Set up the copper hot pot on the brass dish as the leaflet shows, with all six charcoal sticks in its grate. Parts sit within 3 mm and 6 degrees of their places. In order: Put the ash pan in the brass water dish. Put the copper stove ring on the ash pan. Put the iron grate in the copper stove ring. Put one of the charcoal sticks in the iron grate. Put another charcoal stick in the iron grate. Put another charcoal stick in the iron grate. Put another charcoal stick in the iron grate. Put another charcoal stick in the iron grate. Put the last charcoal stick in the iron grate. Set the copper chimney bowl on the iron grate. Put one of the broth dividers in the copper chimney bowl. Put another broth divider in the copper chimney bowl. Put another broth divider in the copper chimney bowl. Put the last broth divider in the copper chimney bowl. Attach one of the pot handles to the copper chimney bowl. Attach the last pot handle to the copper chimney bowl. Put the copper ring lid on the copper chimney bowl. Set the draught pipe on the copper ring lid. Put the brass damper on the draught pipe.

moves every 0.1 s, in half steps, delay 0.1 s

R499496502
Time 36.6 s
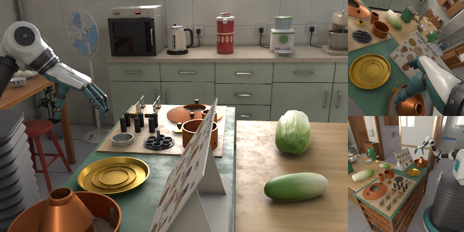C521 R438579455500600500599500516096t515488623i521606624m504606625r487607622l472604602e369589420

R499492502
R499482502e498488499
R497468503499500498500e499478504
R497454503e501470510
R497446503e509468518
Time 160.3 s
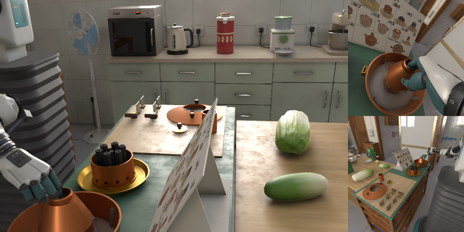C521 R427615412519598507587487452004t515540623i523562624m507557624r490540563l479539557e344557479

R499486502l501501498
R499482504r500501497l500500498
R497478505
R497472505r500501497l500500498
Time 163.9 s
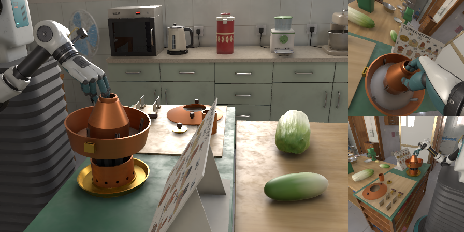C521 R443581486508599514587500452003t515542623i523563625m507556625r489543555l478542551e353579504

R498490499507494494500
R500492500507494494500
R501496502507494494500
R501504504505494495500
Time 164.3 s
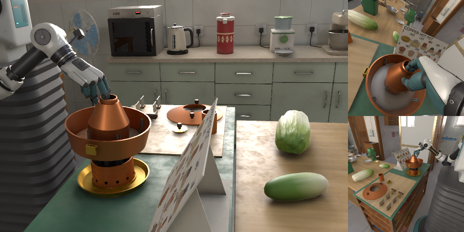C521 R443582486509598519589500455003t515542623i523563625m507556625r489543555l478542551e349577499

R499514502
R499520502
R499520502
R499510502
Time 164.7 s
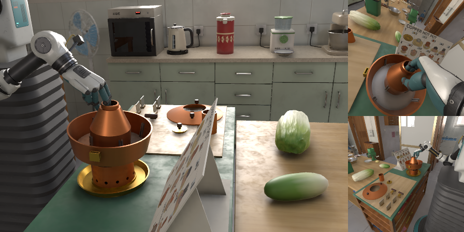C521 R443587486509597521590501457003t515542623i523563625m507556625r489543555l478542551e346577498

R499498502
hold
hold
hold
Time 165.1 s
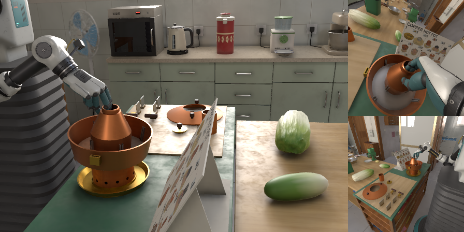C521 R443589486509597521590501457003t515542623i523563625m507556625r489543555l478542551e346578500

hold
hold
hold
hold
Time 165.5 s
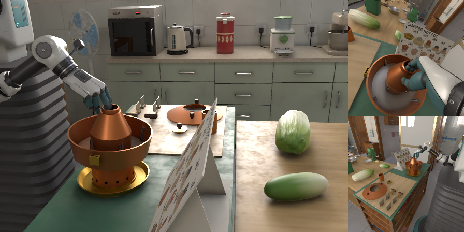C521 R443589486509597521590501457003t515542623i523563625m507556625r489543555l478542551e346578500

R497490503499502498500
R495494504
R494498502
R496496501499502496500
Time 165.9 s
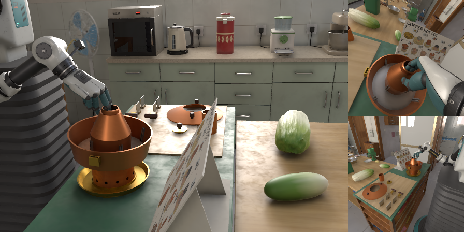C521 R443590486509597521590501456003t515542623i523563625m507556625r489543555l478542551e345578500

R500494500
R502490501
R504488501
R504488501
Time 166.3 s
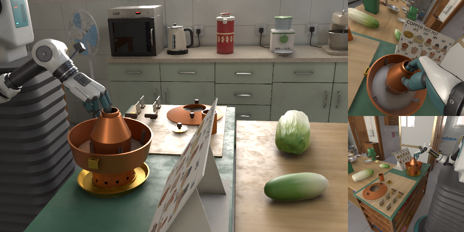C521 R443592486509597521589501455003t515542623i523563625m507556625r489543555l478542551e345579501

R500490500
R498492501
R495492504496500495500
R493492506
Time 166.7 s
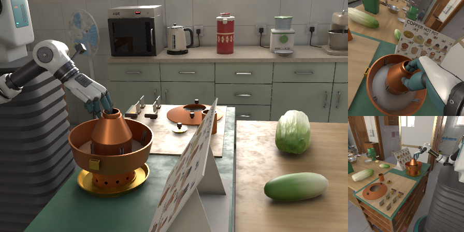C521 R444592485510597521590501455003t515542623i523563625m507556625r489543555l478542551e345579501

R491492507496500493500
R491492507496500493500
R490492507496500493500t504519491
R491492507
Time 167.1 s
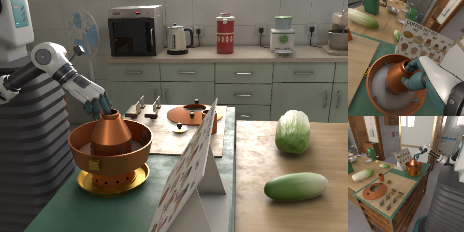C521 R443593486512597519589498455003t515542623i523563625m507556625r489543555l478542551e343580501

R491492505496500493500
R491492505
R491494507496500495500
R493494506498500494500
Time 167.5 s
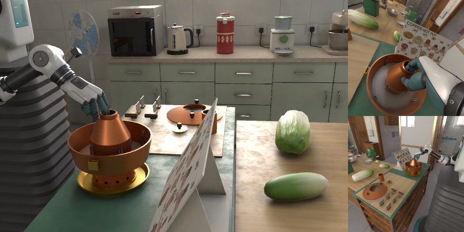C521 R441594487514597518589495456003t516542622i523563625m507556625r489543555l478542551e340580501

R493494506498500494500
R491494505498500494500
R491494507496500495500
R491496507496500495500
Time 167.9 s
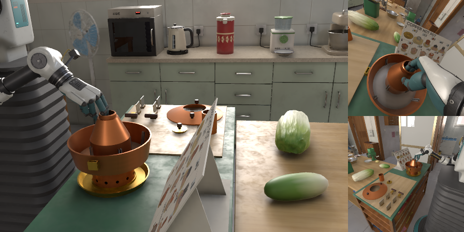C521 R440595487517597517589493456002t516542622i523563625m507556625r489543555l478542551e337581502

hold
hold
hold
R499506502501500502500t502514494i499490497m499491495
Rt501505498i500497499m499497498
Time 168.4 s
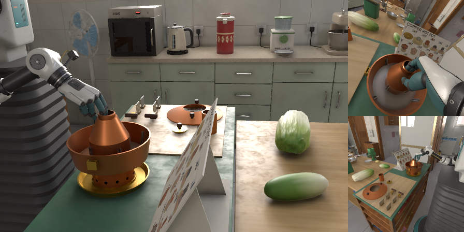C521 R440595487518597516589491456002t516542622i523563625m507556625r489543555l478542551e335581502

R499506502500500500500t500499500i500501500m500501500
R501504502t500497500i500503500m500503500
R502496501t500495500i500505500m500505500
R506486498t500490501i500505500m500508500r500499504l501499504
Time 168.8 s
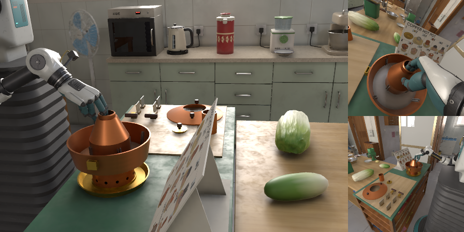C521 R440596488518597516589491456006t516540622i523565625m507558625r489543555l478542551e336581502

R510474497t499489502i500503500m500506500l500499503
R510468497t499492502i500497500r500498507l501498506
R510460497i500495500r500499503l500499503
R508452498m499500500
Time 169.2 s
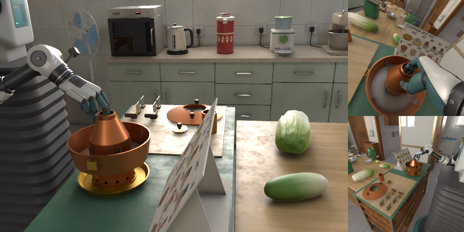C521 R441592487518597516589491456022t515530624i523569625m507565625r490541560l478540554e338580501

R510444497r500500502l500500502
R508444498
R506462500
Rr500500502l501500502
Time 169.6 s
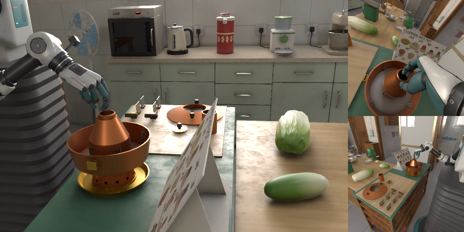C521 R443583486518597516589491456022t515528624i523565625m506565625r490541563l478539558e343577498

hold
R499496502r500500502
hold
R499490502t500499500i500501500m500501500
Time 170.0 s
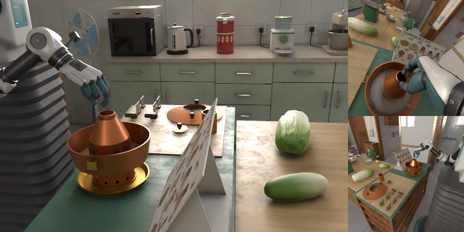C521 R444581486517597516589491456021t515528624i523565625m506565625r490541565l479539559e344577497

R501480502
R501476502
R501482502
hold
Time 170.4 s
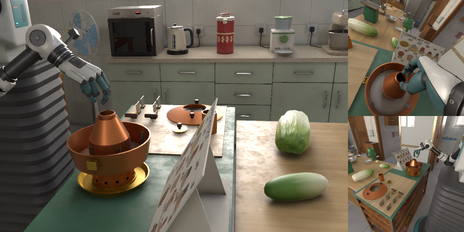C521 R444579486518597516589491456023t515528624i523565625m506566625r490541566l479539560e344576496

hold
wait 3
R501498504
hold
R501498502
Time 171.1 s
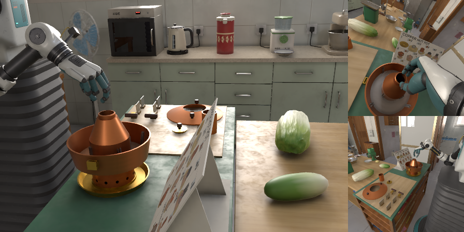C521 R444578486518597516589491456023t515527624i523566625m506566625r490541566l479539560e345576496

R501498502
hold
hold
B500502501
B501509502
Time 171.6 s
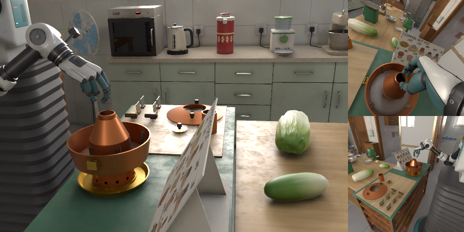C521 R444579486518597516589491456023t515527624i523566625m506566625r490541566l479539560e345576496

B503520505
B505531508
B506541511
B507549513
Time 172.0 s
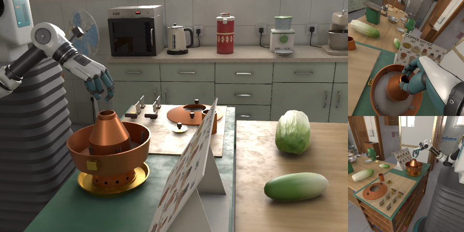C521 R447579493518597517590491457023t515527624i523566625m506566625r490541566l479539560e349576504

B507556514
B508562516
B509567518
B510571519
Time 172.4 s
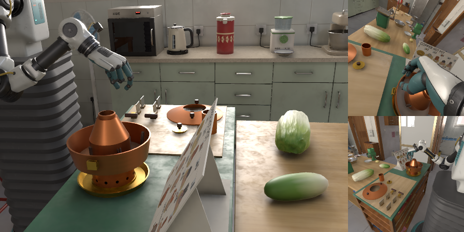C521 R458578520517597517592491461023t515527624i523566625m506566625r490541566l479539560e359576526

B509571518
B509571518
B509569518
B509566518
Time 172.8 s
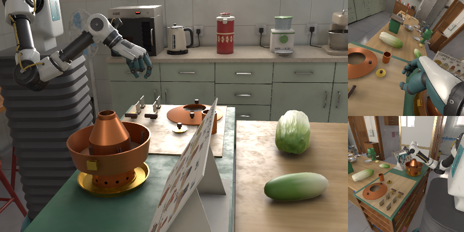C521 R470579555516597518593491466023t515527624i523566625m506566625r490541566l479539560e370576555

B508561516
B507555514
B506546512
B505537510
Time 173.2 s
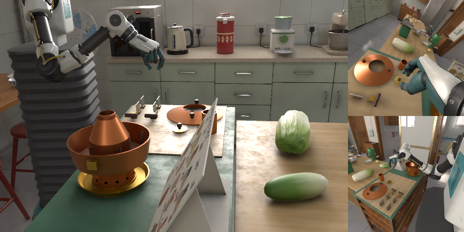C521 R479579586515597519595491470023t515527624i523566625m506566625r490541566l479539560e379575581

B504527507
B502517505
hold
hold
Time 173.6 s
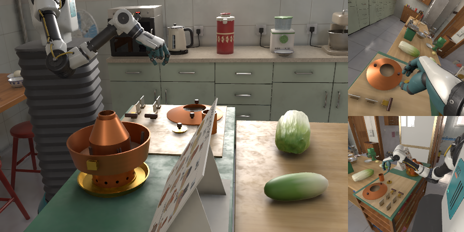C521 R483579601514597519596491472023t515527624i523566625m506566625r490541566l479539560e383575593

hold
hold
hold
hold
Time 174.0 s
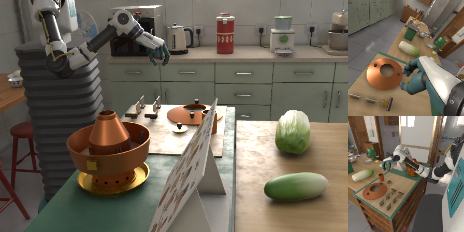C521 R482579600514597519596491472023t515527624i523566625m506566625r490541566l479539560e383575593

hold
hold
hold
hold
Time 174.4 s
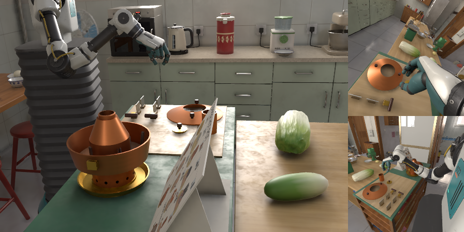C521 R483578601514597519596491472023t515527624i523566625m506566625r490541566l479539560e383576594

hold
R499500504
R495516512500498500500
R490536517499496502500
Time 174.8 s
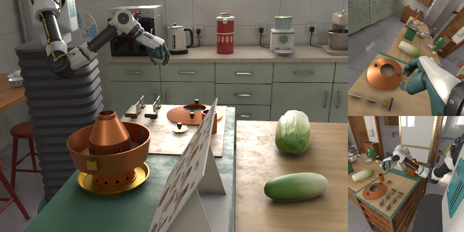C521 R482579601514597519596491472023t515527624i523566625m506566625r490541566l479539560e383576594

R482562526499496504500
R478580531499494504500
R473592537500492506500
R472596539498492507500
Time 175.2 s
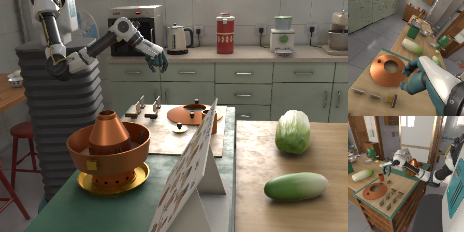C521 R480589605512597519597493475023t515527624i523566625m506566625r490541566l479539560e379581599

R472598539498492507500
R473598539499492504500
R479594535499492504500
R484586533499494504500
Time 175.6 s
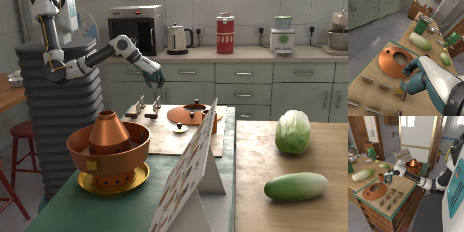C521 R474608611507598519598497480023t515527624i523566625m506566625r490541566l479539560e371588610

R491570526499496504500
R495548518499496502500
R499526511
R500508506
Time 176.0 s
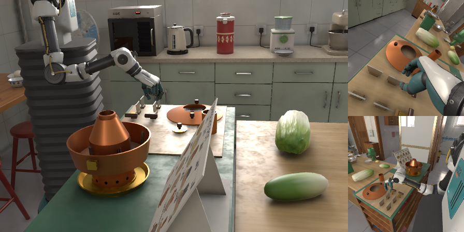C521 R472622616504598519599500484023t515527624i523566625m506566625r490541566l479539560e368591619

hold
hold
hold
R502518516501502502500t500506500i500495500m500496500
R504538528
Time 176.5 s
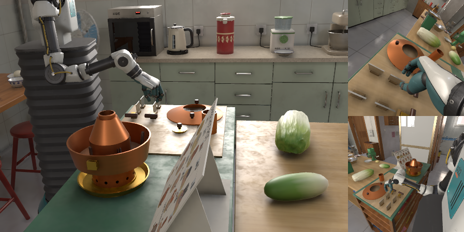C521 R472624617503598519599499484023t515528624i523565625m506566625r490541566l479539560e368591620

R504544528i500495500m500496500
R502530514t500505500i500495500m500496500
R499514502t500505500i500495500m500496500
R498504501t500505500i500494500m500496500
